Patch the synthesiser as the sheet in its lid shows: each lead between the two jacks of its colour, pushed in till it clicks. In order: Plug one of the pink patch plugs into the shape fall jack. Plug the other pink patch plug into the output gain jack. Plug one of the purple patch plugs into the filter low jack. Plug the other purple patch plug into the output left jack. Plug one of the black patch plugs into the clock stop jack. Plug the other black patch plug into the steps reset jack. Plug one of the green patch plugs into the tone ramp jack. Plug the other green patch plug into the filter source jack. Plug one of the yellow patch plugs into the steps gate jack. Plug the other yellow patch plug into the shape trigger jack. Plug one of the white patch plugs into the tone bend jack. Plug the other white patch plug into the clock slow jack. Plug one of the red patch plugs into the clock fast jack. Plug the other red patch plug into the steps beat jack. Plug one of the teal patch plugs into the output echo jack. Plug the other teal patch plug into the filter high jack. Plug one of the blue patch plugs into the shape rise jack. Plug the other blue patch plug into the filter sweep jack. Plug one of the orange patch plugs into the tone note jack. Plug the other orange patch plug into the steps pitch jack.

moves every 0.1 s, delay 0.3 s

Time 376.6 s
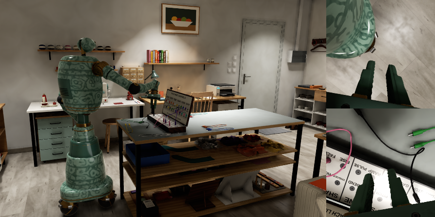C512 R481620805492598482411501545024e446567754 L288720860488598484420500560020e264606841

R479534475479483504500e495512508
R481529483484487502500e494512508
R487520490490491501500
R494509496495496501500
hold
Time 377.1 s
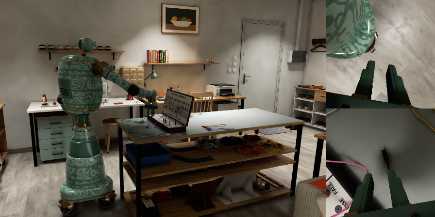C512 R473636787494582443401500511024e443573757 L288720860488598484420500560020e264606841

hold
hold
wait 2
R499500500
hold
hold
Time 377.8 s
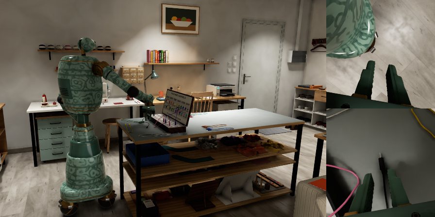C512 R470640785496578437400500506024e442575758 L288720860488598484420500560020e264606841

hold
R499502497
R498509490500501500500
R499515484500502500500
R498519482
R498520484500501499500
R499519490
R499516494
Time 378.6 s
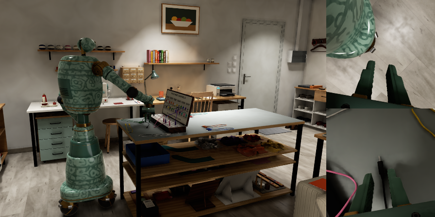C512 R470645780495578437400500508024e440577755 L288720860488598484420500560020e264606841

R499511497
R500506498500500500476
hold
R500502499
R500501499
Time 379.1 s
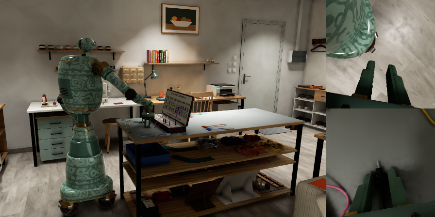C512 R470653776495577437400500508024e438579756 L288720860488598484420500560020e264606841

hold
hold
R501491502502500500500
R503480506504502500500
R508470520510507499500
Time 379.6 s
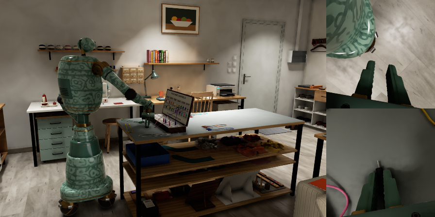C512 R469653776495577437400500508011e438579755 L288720860488598484420500560020e264606841

R513467535516511497500
R516471543520514496500
R517477546523515495500
R511481544524514492500
R503482540524513490500e496498485
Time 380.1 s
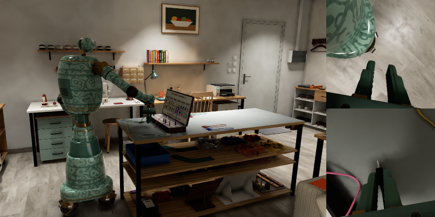C512 R473640787491588453402501520011e442572753 L288720860488598484420500560020e264606841

R491482532524511489500
R480481524525509489500
R473481516525508488500e484485453
R470483511524508487500e478488454
R481487511522511486500e474500465
